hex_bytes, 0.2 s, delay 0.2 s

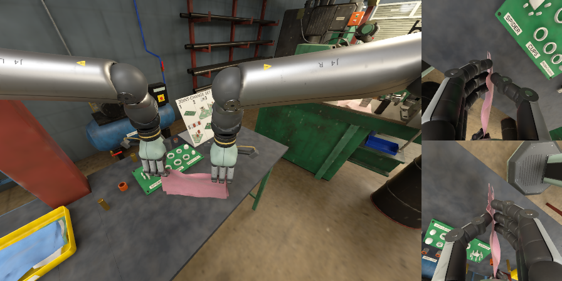R 38 383 305, 0 100 0, -10 0 -99, 0, tips 0 -8 144, 23 8 147, 0 10 146, -23 8 147. L -173 383 332, 0 100 0, 10 0 100, 0, tips 0 7 143, 23 -8 146, 0 -10 147, -23 -8 146. Base. Head 6 37. Camera 560, 0 61 79, 100 0 0

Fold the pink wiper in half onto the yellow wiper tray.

800800800800800800FFF800800800800800800800800800800800800800800800800800800FFF800800800800800800800800800800800800800800800800800
